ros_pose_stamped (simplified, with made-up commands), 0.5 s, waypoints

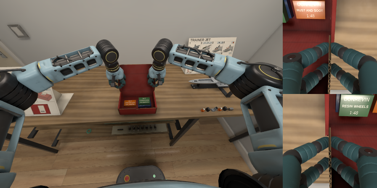R 553 -112 989, 24 0 -97, 0 100 0, 0, tips 18 -6 129, 19 6 130, -19 6 130, -19 -6 130. L 555 99 988, 24 0 -97, 2 100 0, 0, tips 19 6 130, 19 -6 130, -19 -7 131, -19 5 130. Base. Head -4 48. Camera 134 -5 1366, 66 -4 -75, -7 -100 0
right_pose: {position: {x: 0.5525, y: -0.1124, z: 0.9892}, orientation: {x: -0.001, y: 0.992, z: -0.002, w: 0.123}}
right_gripper: {position: 0.0000}
right_thumb: {thumb_x: 0.0183, thumb_y: -0.0057, thumb_z: 0.1295}
right_index: {index_x: 0.0186, index_y: 0.0061, index_z: 0.1300}
right_middle: {middle_x: -0.0186, middle_y: 0.0064, middle_z: 0.1303}
right_ring: {ring_x: -0.0186, ring_y: -0.0056, ring_z: 0.1303}
left_pose: {position: {x: 0.5554, y: 0.0986, z: 0.9884}, orientation: {x: 0.009, y: 0.993, z: -0.001, w: 0.120}}
left_gripper: {position: 0.0000}
left_thumb: {thumb_x: 0.0187, thumb_y: 0.0057, thumb_z: 0.1296}
left_index: {index_x: 0.0186, index_y: -0.0061, index_z: 0.1304}
left_middle: {middle_x: -0.0186, middle_y: -0.0066, middle_z: 0.1306}
left_ring: {ring_x: -0.0186, ring_y: 0.0053, ring_z: 0.1300}
base: {forward: 0.0000, left: 0.0000, turn_left: 0.000}
head: {pan: -0.067, tilt: 0.839}

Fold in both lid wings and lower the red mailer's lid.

right_pose: {position: {x: 0.5169, y: -0.1065, z: 0.9658}, orientation: {x: 0.090, y: 0.943, z: 0.004, w: 0.321}}
right_thumb: {thumb_x: 0.0184, thumb_y: 0.0229, thumb_z: 0.1086}
right_index: {index_x: 0.0186, index_y: -0.0352, index_z: 0.0918}
right_middle: {middle_x: -0.0186, middle_y: -0.0353, middle_z: 0.0913}
right_ring: {ring_x: -0.0186, ring_y: 0.0353, ring_z: 0.0924}
left_pose: {position: {x: 0.5195, y: 0.0935, z: 0.9645}, orientation: {x: -0.084, y: 0.944, z: -0.010, w: 0.318}}
left_gripper: {position: 0.0002}
left_thumb: {thumb_x: 0.0187, thumb_y: -0.0223, thumb_z: 0.1096}
left_index: {index_x: 0.0186, index_y: 0.0356, index_z: 0.0916}
left_middle: {middle_x: -0.0186, middle_y: 0.0362, middle_z: 0.0908}
left_ring: {ring_x: -0.0186, ring_y: -0.0343, ring_z: 0.0923}
base: {forward: -0.0001, left: 0.0000, turn_left: 0.000}
